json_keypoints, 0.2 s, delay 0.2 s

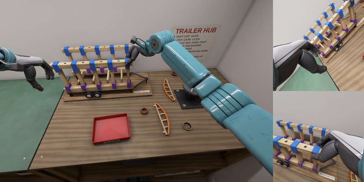R 652 73 232, -2 60 -80, 100 7 4, 24, tips 18 25 124, 22 64 126, 5 64 125. L 466 379 244, 0 1 -100, -100 0 0, 50, tips 15 -14 124, 22 -80 125, 4 -79 126. Base. Head 3 46. Camera 127 3 561, 70 4 -71, 5 -100 0
{"right": {"points": [654.1, 1.6, 327.8, 630.2, 71.6, 230.7, 674.2, 74.9, 232.3], "thumb": [18.3, 24.9, 124.3], "index": [21.8, 63.7, 125.8], "middle": [4.8, 64.4, 124.7]}, "left": {"points": [466.5, 378.4, 364.1, 431.3, 379.0, 244.1, 501.7, 379.1, 244.0], "thumb": [15.4, -14.0, 124.2], "index": [21.6, -79.6, 125.0], "middle": [4.4, -79.2, 125.5]}, "base": [0.0, 0.0, 0.000], "head": [0.051, 0.800]}

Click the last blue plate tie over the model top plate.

{"right": {"points": [657.9, 2.5, 325.6, 640.4, 73.1, 229.0, 670.0, 75.3, 229.8], "thumb": [22.9, 75.6, 96.3], "index": [19.2, 26.6, 106.8], "middle": [4.8, 46.8, 117.0]}, "left": {"points": [469.7, 379.3, 362.8, 434.2, 379.8, 242.9, 504.5, 379.9, 242.7], "thumb": [15.2, -13.4, 124.3], "index": [21.6, -79.7, 125.0], "middle": [4.4, -79.7, 125.1]}, "base": [0.1, -0.2, 0.000]}
